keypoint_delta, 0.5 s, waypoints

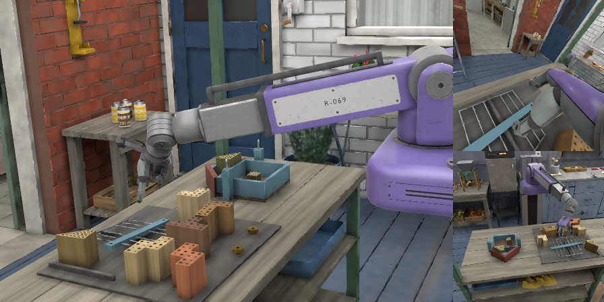R -238 535 1545, -29 95 8, -3 -9 100, 80, tips 15 0 122, 24 95 122, 6 94 123, -8 32 78, -19 32 71. Base. Camera 674, -1 28 96, 100 5 0

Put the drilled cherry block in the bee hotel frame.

R551499325527502486595522477t500501500i500500500m500500500r500500500l500500500
